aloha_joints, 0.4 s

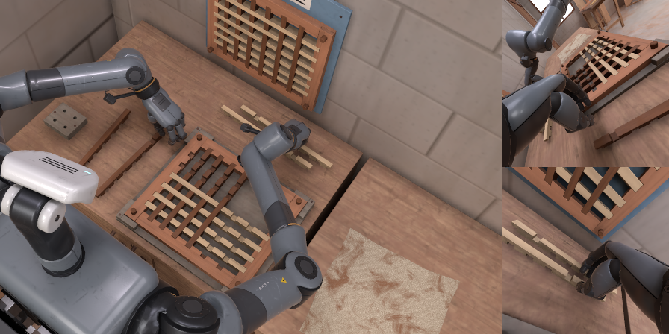R joints 52 28 -64 75 23 -61 68, 701 -57 915, 6 0 -100, 100 -3 6, 17, tips 17 30 123, 25 64 124, 6 63 124, -13 41 67. L joints 34 66 -41 104 106 -64 -62, 512 205 941, 1 -6 -100, 1 100 -6, 18, tips 17 -29 123, 25 -64 125, 6 -64 124, -13 -41 66. Torso joints 737. Base. Camera -75 -387 2264, 43 24 -87, 59 -81 7
[0.586, 1.154, -0.724, 1.807, 1.852, -1.115, -1.082, 0.19, 0.017, -0.029, 0.123, 0.025, -0.064, 0.125, 0.006, -0.064, 0.124, -0.013, -0.041, 0.066, 0.910, 0.494, -1.116, 1.312, 0.397, -1.057, 1.185, 0.18, 0.017, 0.030, 0.123, 0.025, 0.064, 0.124, 0.006, 0.063, 0.124, -0.013, 0.041, 0.067, 0.737, 0.000, 0.000, 0.000]

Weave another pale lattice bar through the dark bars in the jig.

[0.550, 1.172, -0.715, 1.698, 1.911, -1.144, -1.239, 0.19, 0.017, -0.029, 0.123, 0.025, -0.064, 0.125, 0.006, -0.063, 0.124, -0.013, -0.041, 0.066, 0.908, 0.493, -1.117, 1.309, 0.396, -1.054, 1.186, 0.17, 0.016, 0.030, 0.123, 0.025, 0.063, 0.124, 0.006, 0.063, 0.124, -0.013, 0.041, 0.067, 0.738, 0.000, 0.000, 0.000]
